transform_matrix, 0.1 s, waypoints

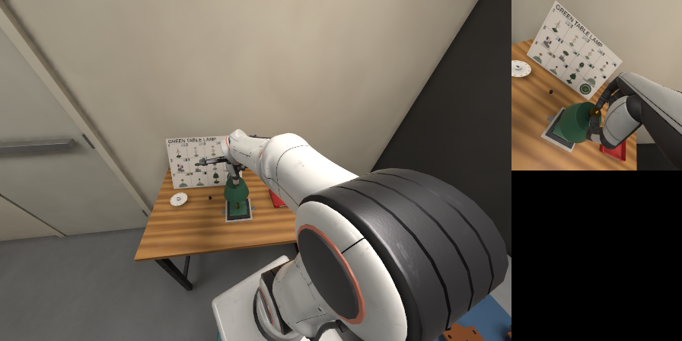R 526 -69 248, -1 -1 -100, 94 -35 -1, 10, tips 26 43 154, 25 85 157, 9 64 89, -14 61 79, -31 60 72. Camera 13 116 797, 64 -36 -68, -49 -87 0
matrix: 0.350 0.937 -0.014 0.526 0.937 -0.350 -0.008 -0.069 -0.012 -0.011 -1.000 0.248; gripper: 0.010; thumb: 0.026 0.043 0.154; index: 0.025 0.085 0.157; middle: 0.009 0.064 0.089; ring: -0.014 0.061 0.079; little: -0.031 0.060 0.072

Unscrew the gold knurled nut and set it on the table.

matrix: 0.160 0.987 0.001 0.528 0.987 -0.160 -0.005 -0.070 -0.005 0.002 -1.000 0.249; gripper: 0.000; thumb: 0.024 0.049 0.152; index: 0.026 0.079 0.153; ring: -0.014 0.062 0.079; little: -0.030 0.059 0.073
